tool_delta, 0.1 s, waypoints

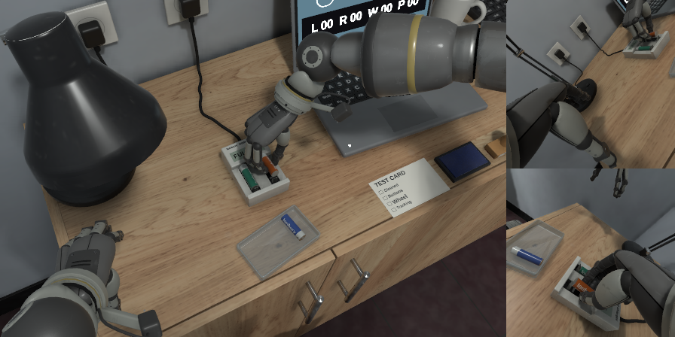R 42 636 402, 7 99 -14, -89 0 -45, 9, tips 12 29 105, 20 50 105, 5 51 105, -8 35 47, -18 35 43. L -167 557 183, -2 99 10, 14 11 -98, 81, tips 13 10 103, 18 -89 104, 3 -90 105, -11 -90 102, -24 -88 86. Camera 684, 2 85 52, 100 -2 0

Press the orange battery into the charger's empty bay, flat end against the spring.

R500500505500486501491t502518494i498491497m500491496r500499501l500500500 L501500500
